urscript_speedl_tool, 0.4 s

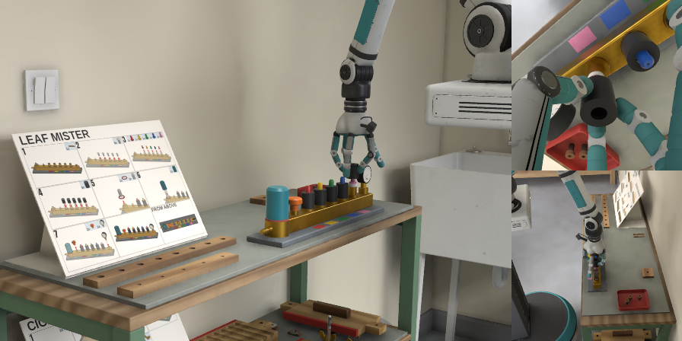R 262 304 1981, 0 100 0, -81 0 59, 26, tips 0 -19 146, 88 -29 145, 13 18 146, -12 17 146, -97 -32 142. Camera 441, 0 16 99, 100 -1 0

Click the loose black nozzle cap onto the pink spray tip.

speedl(in_tool([-0.003, 0.001, 0.009, 0.00, 0.00, 0.00]), a=5)
rq_move(238)
set_thumb([0.000, 0.000, 0.000])
set_index([0.000, 0.000, 0.000])
set_middle([0.000, 0.000, 0.000])
set_ring([0.000, 0.000, 0.000])
set_little([0.000, 0.000, 0.000])
